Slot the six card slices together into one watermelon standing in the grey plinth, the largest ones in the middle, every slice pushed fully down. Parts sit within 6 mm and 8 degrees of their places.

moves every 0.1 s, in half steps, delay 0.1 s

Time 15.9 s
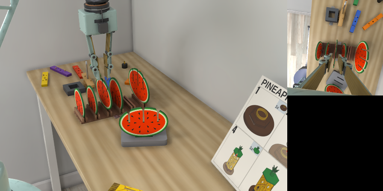C527 R459643583500600500590500543026e446480496

R501532502
R500522500
R499510498
hold
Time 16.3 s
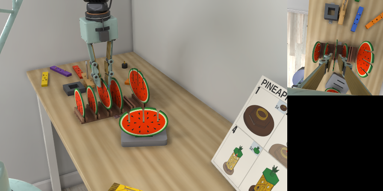C527 R459651583500600500590500543026e446484498

hold
R500500500500500500474
hold
hold
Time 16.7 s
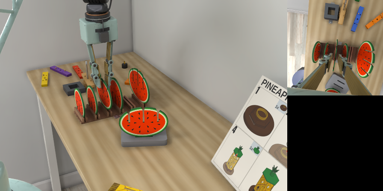C527 R459651583500600500590500543020e446484498

hold
hold
hold
R500496500
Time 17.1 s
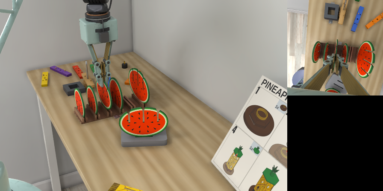C527 R459651583500600500590500543004e446484498

R501484502
R500466500
R500446500
R503434496498496501500
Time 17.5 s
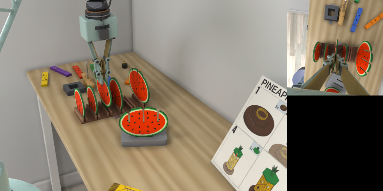C527 R459647583500600500590500543004e446482497

R514434484498486501500
R529448469498476501500
R537462463498470501500
R541474461498466501500
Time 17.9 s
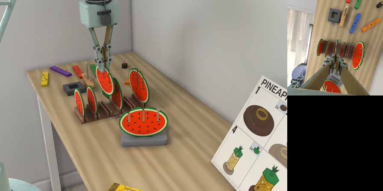C527 R463632578500600501584500555004e449470488

R541482458497464499500
R541486457497464499500
R542492456497464499500
R543496457497464499500
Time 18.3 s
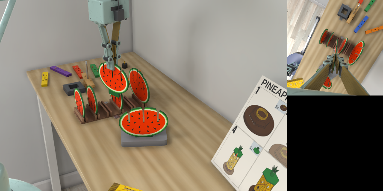C527 R471629570500600501568500573004e453465484

R543498457497464499500
R542500456499464498500
R542506456499464498500
R541508457497464499500
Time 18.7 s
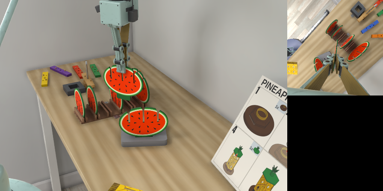C527 R482629560500600501541499591004e460461478

R541512457497464499500
R541516458499464498500
R538522460500466500500
R535530464499466498500
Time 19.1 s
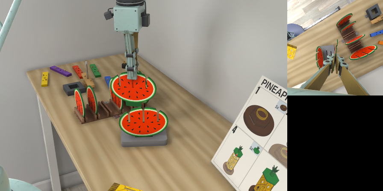C527 R491632550500600501514499599004e467460475

R529544469497472499500
R521550480499482498500
R512540489499492498500
R502524495
